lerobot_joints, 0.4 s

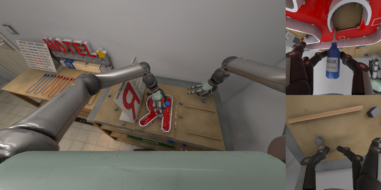R joints 87 55 -110 71 -65 5 35, 573 -469 89, 4 1 -100, 30 95 3, 18, tips 0 -19 145, 23 100 131, 0 17 147, -23 103 129. L joints 70 5 -87 69 -67 15 -63, 459 -156 117, -35 -51 -79, 83 -56 0, 27, tips 0 24 144, 23 -78 145, 0 -21 147, -23 -78 145. Torso joints 894. Base. Head 0 55. Camera 128 -3 729, 57 0 -82, 0 -100 0
{"right_j1.pos": 86.7, "right_j2.pos": 54.9, "right_j3.pos": -109.9, "right_j4.pos": 71.0, "right_j5.pos": -65.1, "right_j6.pos": 5.3, "right_j7.pos": 35.2, "right_grip.pos": 14, "right_thumb_x.pos": 0.0, "right_thumb_y.pos": -19.0, "right_thumb_z.pos": 145.3, "right_index_x.pos": 23.0, "right_index_y.pos": 100.2, "right_index_z.pos": 131.4, "right_middle_x.pos": 0.0, "right_middle_y.pos": 16.8, "right_middle_z.pos": 146.8, "right_ring_x.pos": -23.0, "right_ring_y.pos": 102.7, "right_ring_z.pos": 128.9, "left_j1.pos": 70.1, "left_j2.pos": 4.9, "left_j3.pos": -86.6, "left_j4.pos": 68.8, "left_j5.pos": -66.6, "left_j6.pos": 14.7, "left_j7.pos": -62.8, "left_grip.pos": 22, "left_thumb_x.pos": 0.0, "left_thumb_y.pos": 24.1, "left_thumb_z.pos": 144.5, "left_index_x.pos": 23.0, "left_index_y.pos": -78.0, "left_index_z.pos": 144.7, "left_middle_x.pos": 0.0, "left_middle_y.pos": -20.8, "left_middle_z.pos": 146.5, "left_ring_x.pos": -23.0, "left_ring_y.pos": -77.6, "left_ring_z.pos": 144.9, "t1.pos": 893.6, "forward.pos": 0.0, "left.pos": 0.0, "turn_left.pos": 0.0, "pan.pos": 0.0, "tilt.pos": 55.0}

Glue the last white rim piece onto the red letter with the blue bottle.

{"right_j1.pos": 81.1, "right_j2.pos": 45.3, "right_j3.pos": -106.3, "right_j4.pos": 41.2, "right_j5.pos": -66.3, "right_j6.pos": 14.6, "right_j7.pos": 52.1, "right_grip.pos": 15, "right_thumb_x.pos": 0.0, "right_thumb_y.pos": -20.0, "right_thumb_z.pos": 145.2, "right_index_x.pos": 23.0, "right_index_y.pos": 102.5, "right_index_z.pos": 129.1, "right_middle_x.pos": 0.0, "right_middle_y.pos": 16.9, "right_middle_z.pos": 146.7, "right_ring_x.pos": -23.0, "right_ring_y.pos": 102.7, "right_ring_z.pos": 128.8, "left_j1.pos": 70.0, "left_j2.pos": 4.9, "left_j3.pos": -86.7, "left_j4.pos": 68.7, "left_j5.pos": -66.5, "left_j6.pos": 14.7, "left_j7.pos": -63.0, "left_grip.pos": 10, "left_thumb_x.pos": 0.0, "left_thumb_y.pos": 15.9, "left_thumb_z.pos": 142.2, "left_index_x.pos": 23.0, "left_index_y.pos": -78.2, "left_index_z.pos": 144.4, "left_middle_x.pos": 0.0, "left_middle_y.pos": -7.4, "left_middle_z.pos": 141.9, "left_ring_x.pos": -23.0, "left_ring_y.pos": -77.6, "left_ring_z.pos": 144.9, "t1.pos": 895.4, "forward.pos": 0.0, "left.pos": 0.0, "turn_left.pos": 0.0, "pan.pos": 0.1, "tilt.pos": 55.0}
